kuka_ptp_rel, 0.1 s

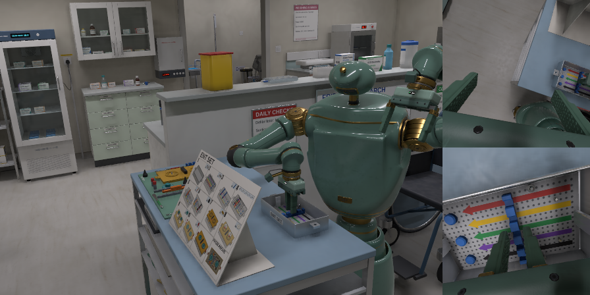R joints 78 32 -71 121 123 -133 -18, 417 -106 40, 0 0 -100, -49 -87 0, 21. L joints 143 58 -85 105 152 -121 73, 477 262 388, 41 -17 -90, -38 -93 1, 110. Torso joints 230. Base. Camera 1574 504 679, -75 -60 -29, -61 79 -5

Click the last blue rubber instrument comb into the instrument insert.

R: PTP_REL {A1 2.95, A2 2.48, A3 0.23, A4 1.45, A5 3.60, A6 0.30, A7 2.38}
L: PTP_REL {A1 0.03, A2 -0.06, A3 -0.01, A4 0.00, A5 0.01, A6 0.00, A7 0.05}
